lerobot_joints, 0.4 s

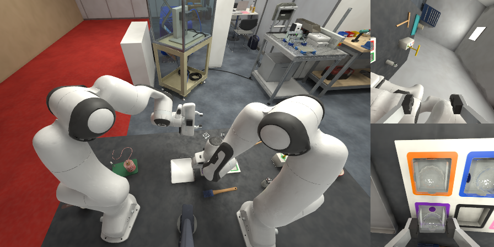R joints 22 15 21 162 3 4 31, 301 -109 854, -8 6 -100, 14 -99 -7, 39. L joints 0 12 30 134 112 69 -34, 480 -52 1109, 0 -100 0, 44 0 90, 56. Camera -82 4 1730, 65 4 -76, 6 -100 0
{"right_j1.pos": 22.0, "right_j2.pos": 15.3, "right_j3.pos": 20.7, "right_j4.pos": 162.3, "right_j5.pos": 2.9, "right_j6.pos": 4.4, "right_j7.pos": 30.9, "right_grip.pos": 49, "left_j1.pos": -0.5, "left_j2.pos": 11.8, "left_j3.pos": 30.1, "left_j4.pos": 134.2, "left_j5.pos": 111.7, "left_j6.pos": 69.1, "left_j7.pos": -33.8, "left_grip.pos": 70}

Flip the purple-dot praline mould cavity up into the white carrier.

{"right_j1.pos": 38.5, "right_j2.pos": 15.8, "right_j3.pos": 6.0, "right_j4.pos": 162.4, "right_j5.pos": -2.2, "right_j6.pos": 2.2, "right_j7.pos": 37.8, "right_grip.pos": 0, "left_j1.pos": -0.5, "left_j2.pos": 11.9, "left_j3.pos": 30.1, "left_j4.pos": 134.2, "left_j5.pos": 111.7, "left_j6.pos": 69.1, "left_j7.pos": -33.9, "left_grip.pos": 70}
